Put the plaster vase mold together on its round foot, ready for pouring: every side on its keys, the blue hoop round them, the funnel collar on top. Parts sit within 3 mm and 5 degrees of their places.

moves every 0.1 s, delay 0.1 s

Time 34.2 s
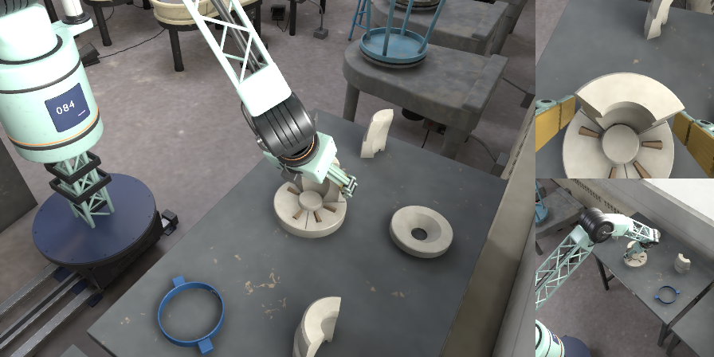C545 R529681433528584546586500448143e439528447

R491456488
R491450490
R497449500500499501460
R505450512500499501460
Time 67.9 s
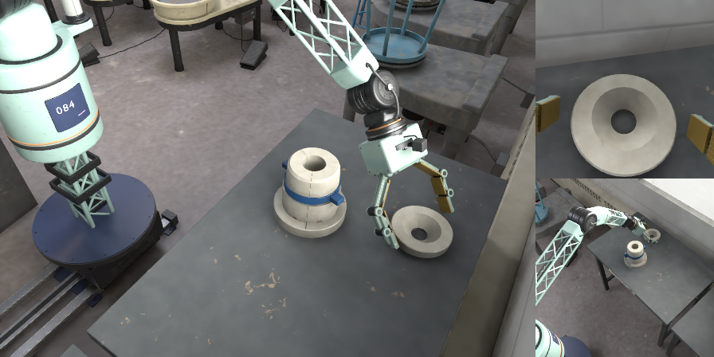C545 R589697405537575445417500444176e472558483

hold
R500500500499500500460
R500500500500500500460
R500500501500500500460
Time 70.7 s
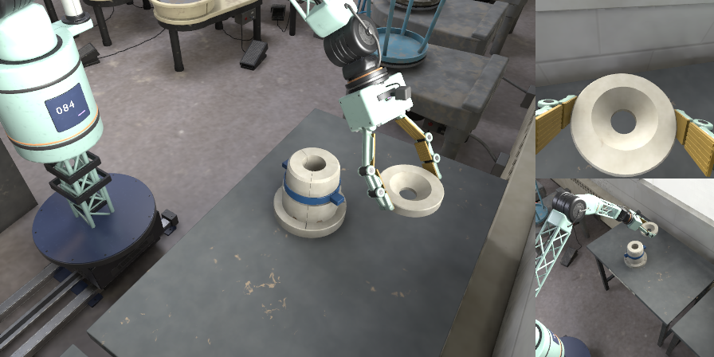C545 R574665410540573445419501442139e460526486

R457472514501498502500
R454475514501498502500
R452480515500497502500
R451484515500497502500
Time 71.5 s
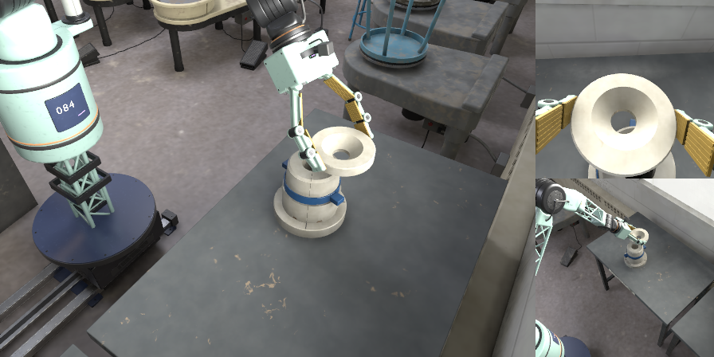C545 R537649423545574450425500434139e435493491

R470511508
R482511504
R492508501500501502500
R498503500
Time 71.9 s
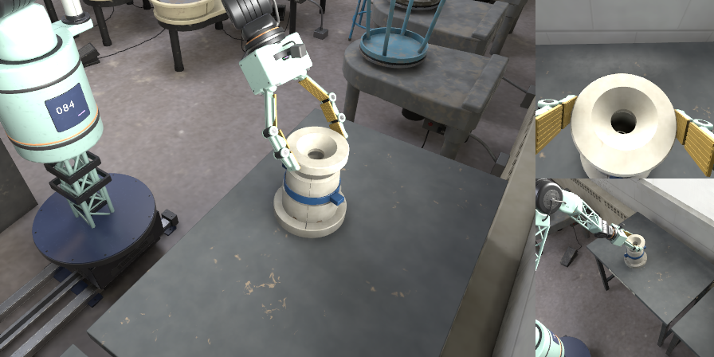C545 R526653426544575451426500433139e431489492

hold
hold
R500504500
R499509501
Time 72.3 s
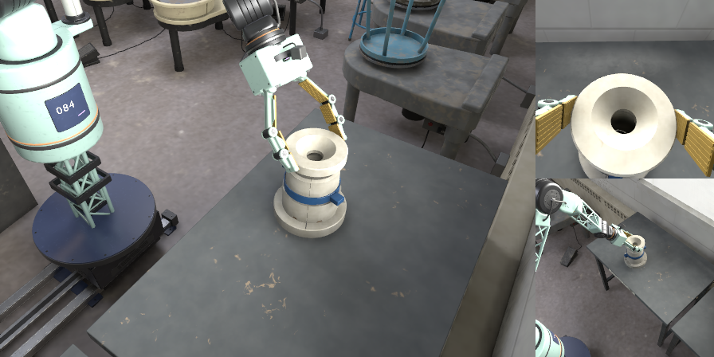C545 R526653426544575450425499434139e432489492

R500512500
R500510500
R499508500
R499506500
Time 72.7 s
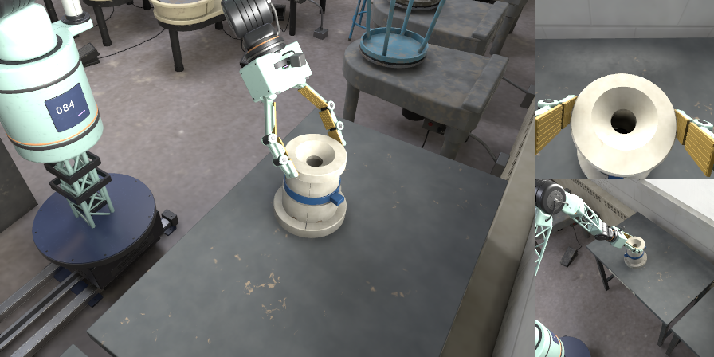C545 R526658426544575450425499434139e434492491

R499502501
hold
hold
R500501500500500500537
hold
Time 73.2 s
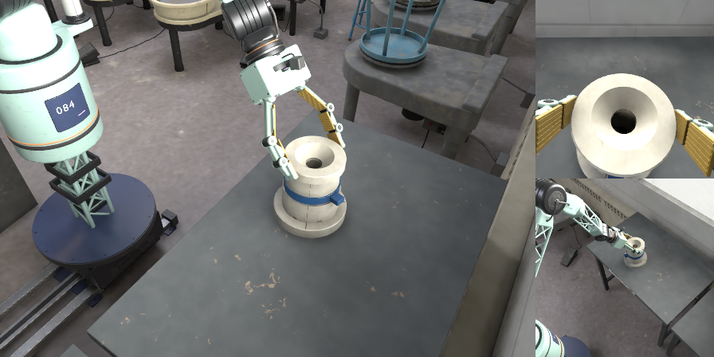C545 R526659426544575450425499434139e435493490

hold
hold
R500500500
hold
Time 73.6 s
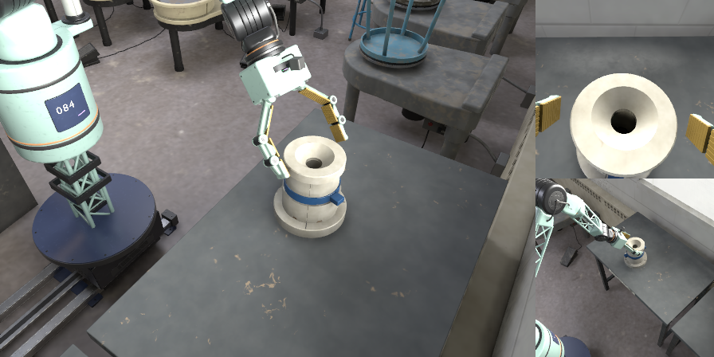C545 R526659426544575450425499434176e435493490

R499496501
R497487504
R493475508
R489463513
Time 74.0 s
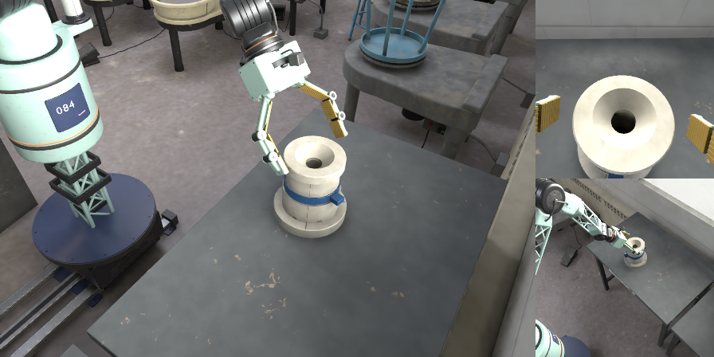C545 R525656427544574450425500434176e434491491

R486456515
R485454517
R487462514
R491472510
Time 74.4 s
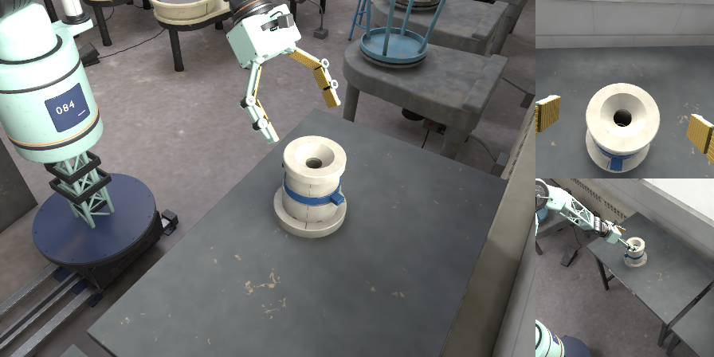C545 R519638433545574450425500433176e422479498

R494485506
hold
hold
hold
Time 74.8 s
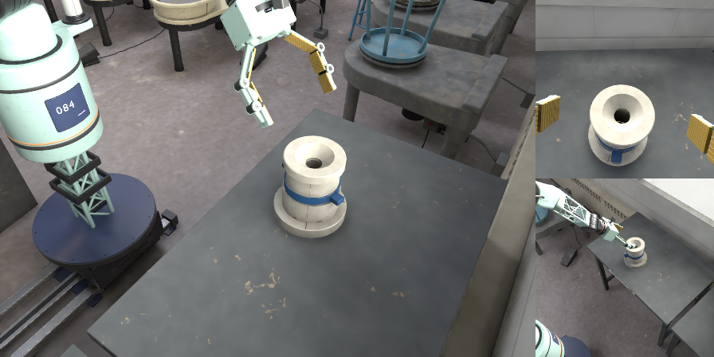C545 R517632436544575450425500433176e416473502

hold
hold
hold
hold
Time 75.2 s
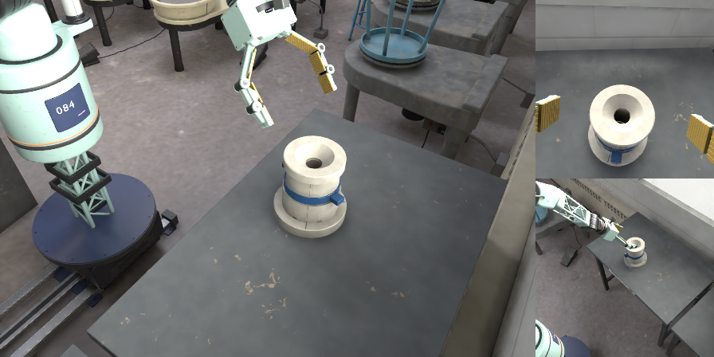C545 R517632436544575450425499434176e416473502

hold
hold
hold
hold
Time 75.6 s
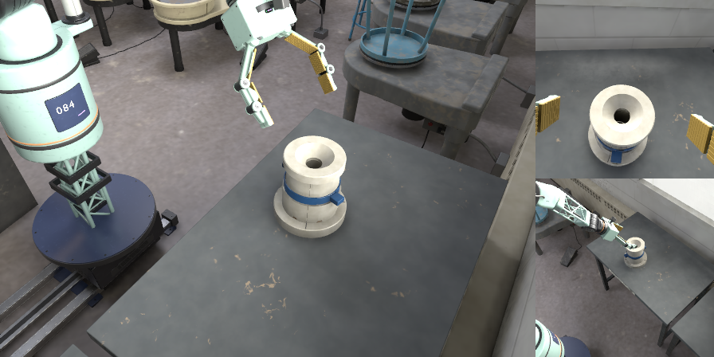C545 R517632436544575450425499434176e416473502

done
